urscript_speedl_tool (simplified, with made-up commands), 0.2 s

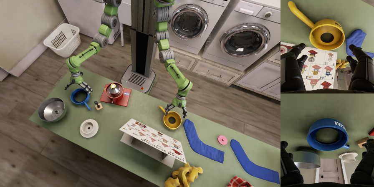R -473 1003 492, -8 88 -46, 98 0 -18, 126, tips 18 -101 127, 18 101 129, -18 101 129, -18 -102 129. L 293 961 296, -6 88 -47, 99 -1 -14, 117, tips 18 66 147, 18 -66 146, -18 -66 147, -18 66 147. Base. Camera 1080, 3 90 43, 100 -3 0

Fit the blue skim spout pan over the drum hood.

right: speedl(in_tool([0.000, 0.002, 0.105, -0.01, 0.00, -0.02]), a=5)
right: rq_move(0)
right: set_thumb([0.000, 0.029, 0.026])
right: set_index([0.000, -0.027, 0.017])
right: set_middle([0.000, -0.028, 0.017])
right: set_ring([0.000, 0.026, 0.016])
left: speedl(in_tool([0.000, 0.000, 0.000, 0.00, 0.00, 0.00]), a=5)
left: rq_move(19)
left: set_thumb([0.000, 0.000, 0.000])
left: set_index([0.000, 0.000, 0.000])
left: set_middle([0.000, 0.000, 0.000])
left: set_ring([0.000, 0.000, 0.000])
set_base([0.000, 0.000, 0.00])
